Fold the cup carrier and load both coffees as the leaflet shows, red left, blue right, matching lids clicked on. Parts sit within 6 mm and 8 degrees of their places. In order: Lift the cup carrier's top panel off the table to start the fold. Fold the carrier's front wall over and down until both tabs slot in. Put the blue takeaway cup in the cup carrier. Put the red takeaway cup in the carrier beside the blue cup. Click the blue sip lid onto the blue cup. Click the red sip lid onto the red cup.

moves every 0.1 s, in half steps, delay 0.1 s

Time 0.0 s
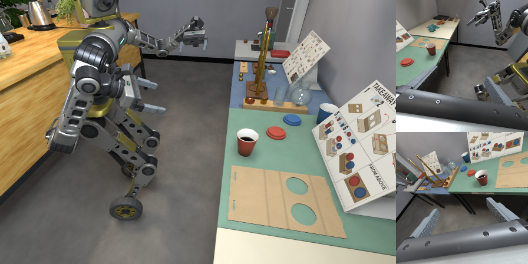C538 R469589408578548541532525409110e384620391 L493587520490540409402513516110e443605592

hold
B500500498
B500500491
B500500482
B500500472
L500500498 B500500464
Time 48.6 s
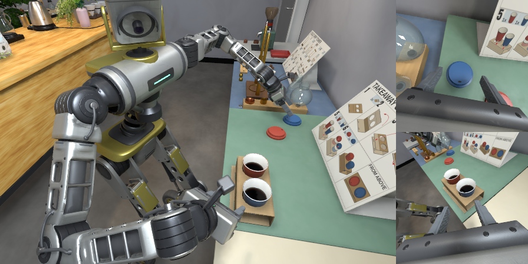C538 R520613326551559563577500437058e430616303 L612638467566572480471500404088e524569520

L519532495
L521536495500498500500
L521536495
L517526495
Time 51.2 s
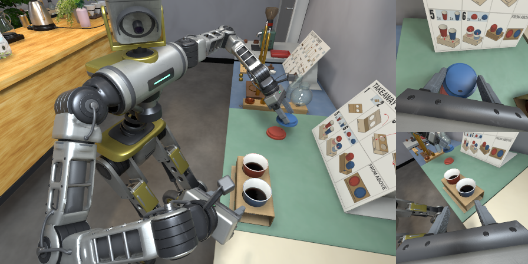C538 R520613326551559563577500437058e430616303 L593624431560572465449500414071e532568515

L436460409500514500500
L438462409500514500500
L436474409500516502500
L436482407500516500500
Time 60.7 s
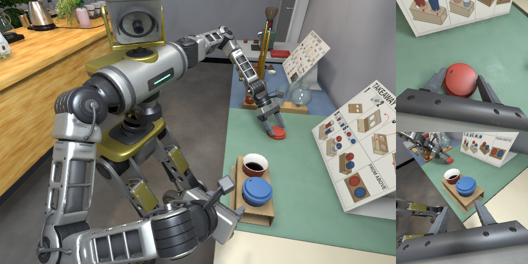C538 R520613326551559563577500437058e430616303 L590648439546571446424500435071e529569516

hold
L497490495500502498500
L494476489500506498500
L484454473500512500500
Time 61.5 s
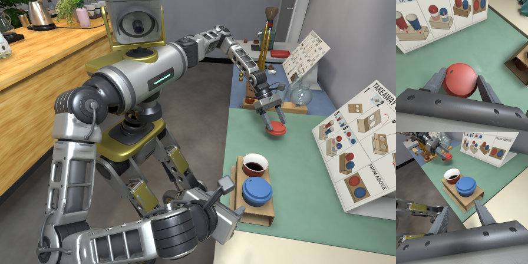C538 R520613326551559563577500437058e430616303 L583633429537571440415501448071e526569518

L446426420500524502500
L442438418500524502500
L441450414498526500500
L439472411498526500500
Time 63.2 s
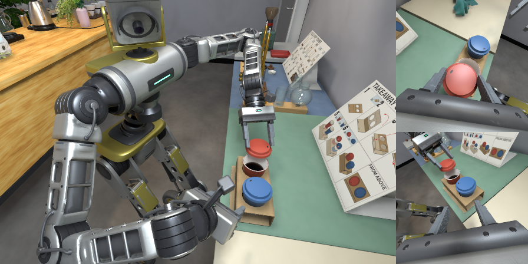C538 R520613326551559563577500437058e430617303 L551620381508571430401500489071e555565489

L486510461
L492514474
L496516487
L499518496
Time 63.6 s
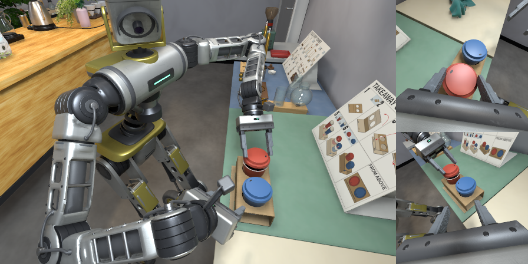C538 R520613326551559563577500437058e430617303 L549622373508570430401500489071e559568481

L500518498e503502496
L500518500
L500516500
L500520502
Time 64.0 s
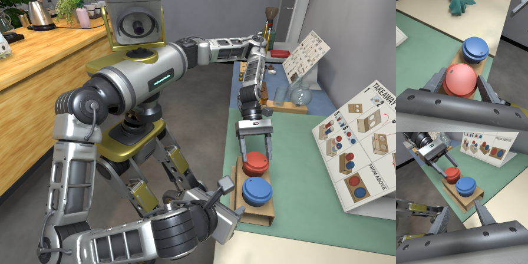C538 R520613326551559563577500437058e431617303 L548625372508570429401500489071e559569479

L502524502
L502524502
L502524502506500503500
hold
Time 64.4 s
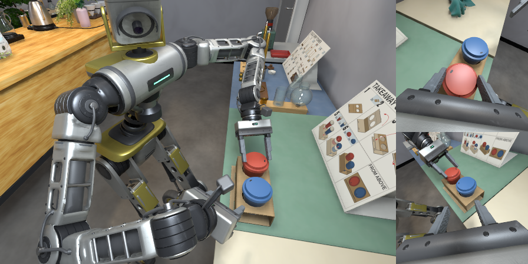C538 R520613326551559563577500437058e430617303 L548626372508569428401501489072e559571480

hold
L502512502
L502504502506500501514
L500498502
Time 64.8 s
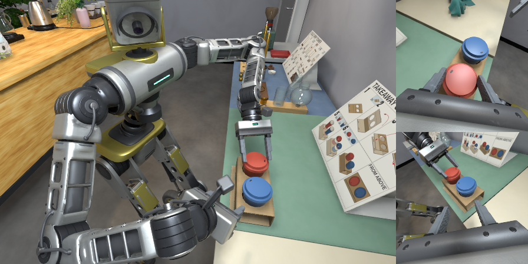C538 R520613326551559563577500437058e430617303 L548626372508569428401500489072e559570480

L500494502
L500488500
L501482504
L500468512
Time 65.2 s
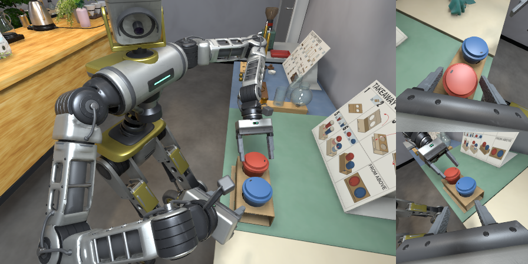C538 R520613326551559563577500437058e431617303 L548625372508571430401500489086e559569480

L501454520
L505444535
L510440550e468466560
L511438558
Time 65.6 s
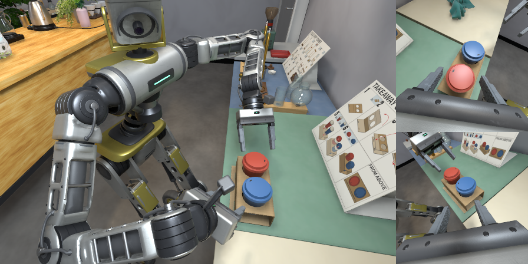C538 R520613326551559563577500437058e431617303 L549616377508571430401500489086e556565486

L511438560
L509446556500500502500
L509456546
L507468532
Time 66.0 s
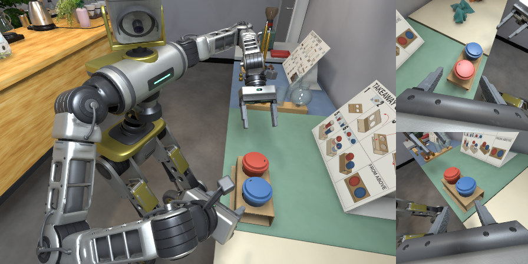C538 R520613326551559563577500437058e430616303 L551603390508570429401500489086e547561500

L503482519
L501492508
hold
hold
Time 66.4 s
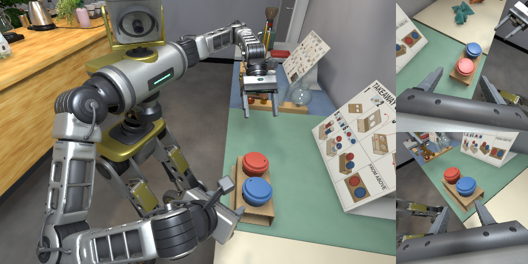C538 R520613326551559563577500437058e430616303 L552598394507570429401499489086e543561505

hold
hold
hold
hold
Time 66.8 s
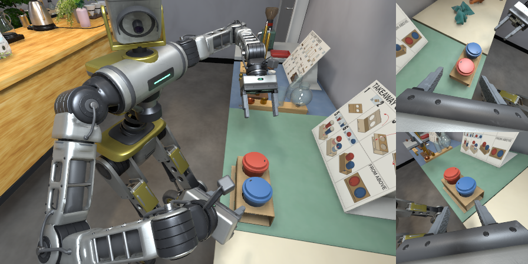C538 R520613326551559563577500437058e430616303 L552598394507571429401499489086e543561505

hold
hold
hold
hold
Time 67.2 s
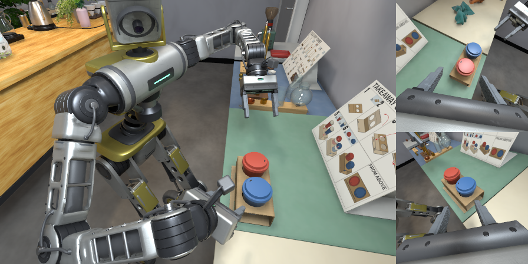C538 R520613326551559563577500437058e430616303 L552598394507571429401499489086e543561505

done
